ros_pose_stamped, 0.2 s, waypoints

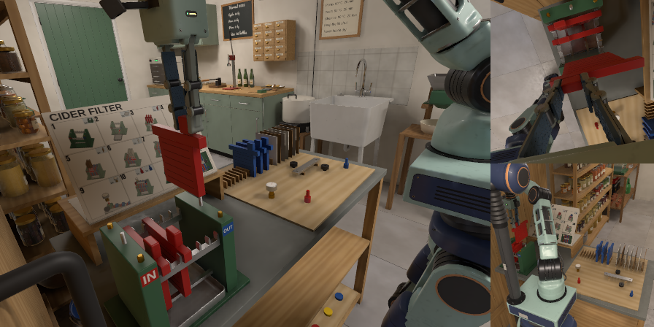R 384 469 391, -1 -1 -100, 100 -2 -1, 31. Base. Camera -2 723 486, 65 -66 -38, -72 -69 -4
pose: {position: {x: 0.3838, y: 0.4690, z: 0.3906}, orientation: {x: 0.713, y: 0.701, z: -0.006, w: 0.002}}
gripper: {position: 0.0309}
base: {forward: 0.0000, left: 0.0000, turn_left: 0.000}

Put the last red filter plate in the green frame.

pose: {position: {x: 0.3765, y: 0.4877, z: 0.3692}, orientation: {x: 0.713, y: 0.701, z: -0.002, w: 0.000}}
gripper: {position: 0.0000}
base: {forward: -0.0002, left: 0.0003, turn_left: 0.000}
